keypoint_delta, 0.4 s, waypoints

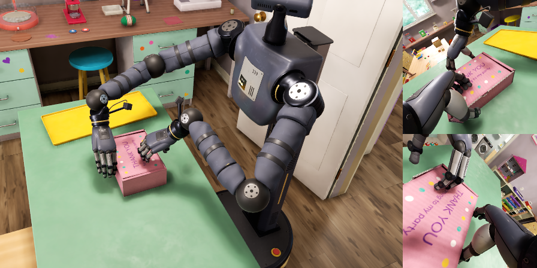R -258 942 935, -8 100 -4, 40 0 -91, 96, tips 15 -13 123, 21 96 126, 4 107 126, -13 107 122, -28 103 103. L -98 908 966, -8 96 25, 97 1 24, 55, tips 16 -12 125, 21 -82 125, 4 -82 125, -13 -78 121, -27 -80 109. Base. Camera 1853, 5 64 76, 100 -7 0

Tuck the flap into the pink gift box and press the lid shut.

R500499500498500500499501500t500500500i501499500m500500500r500500500l500501499 L500503499509499505498502502t500506500i500495500m500494500r499494501l500494500 B500500500
